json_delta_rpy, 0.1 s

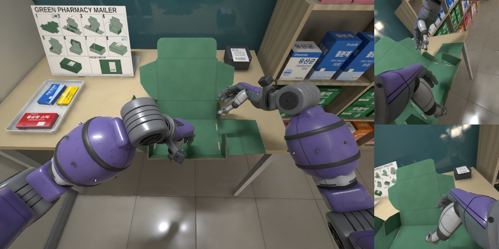R 522 -116 140, 3 74 -67, 98 -16 -14, 67, tips 15 6 125, 21 88 126, 4 88 125, -13 89 122. L 371 20 101, -11 8 -99, -80 58 14, 60, tips 15 -10 125, 21 -84 125, 4 -84 126, -12 -84 122. Base. Head 0 54. Camera 142 0 545, 59 0 -81, 0 -100 0

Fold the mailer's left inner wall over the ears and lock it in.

{"right": {"grip": 0.72, "index": {"index_x": 0.0, "index_y": 2.1, "index_z": -0.1}, "middle": {"middle_x": 0.0, "middle_y": 1.1, "middle_z": 0.0}}}
